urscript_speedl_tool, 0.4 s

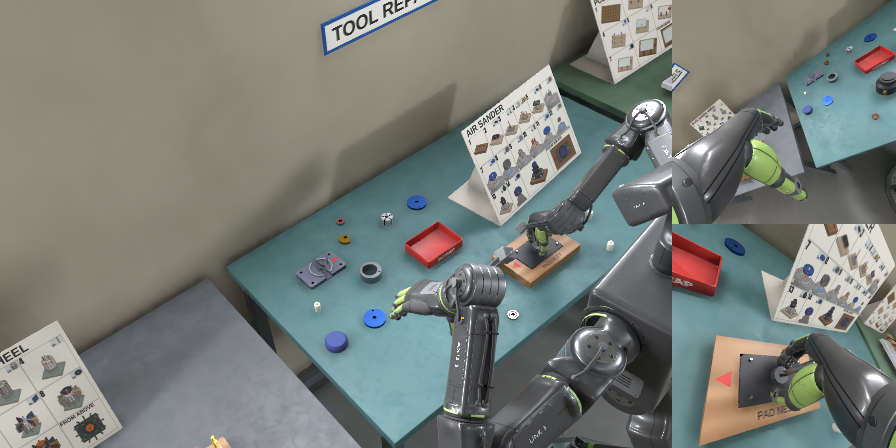R 407 1357 1279, 2 100 0, -14 0 99, 36, tips 15 21 124, 24 72 125, 6 72 125, -10 40 66, -21 39 59. L 79 1020 782, 0 100 0, 72 0 -70, 96, tips 15 12 123, 21 -106 124, 4 -106 125, -13 -107 122, -28 -104 102. Base. Camera 2266, -7 69 72, 100 10 0

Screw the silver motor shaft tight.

speedl(in_tool([-0.003, 0.000, 0.000, -0.02, 0.01, -1.22]), a=5) # right
rq_move(159) # right
set_thumb([0.000, 0.000, 0.000]) # right
set_index([0.000, 0.000, 0.000]) # right
set_middle([0.000, 0.000, 0.000]) # right
set_ring([0.000, 0.000, 0.000]) # right
set_little([0.000, 0.000, 0.000]) # right
speedl(in_tool([0.003, 0.000, -0.001, 0.00, 0.00, 0.00]), a=5) # left
rq_move(0) # left
set_thumb([0.000, 0.000, 0.000]) # left
set_index([0.000, 0.000, 0.000]) # left
set_middle([0.000, 0.000, 0.000]) # left
set_ring([0.000, 0.000, 0.000]) # left
set_little([0.000, 0.000, 0.000]) # left
set_base([0.000, 0.000, 0.000])
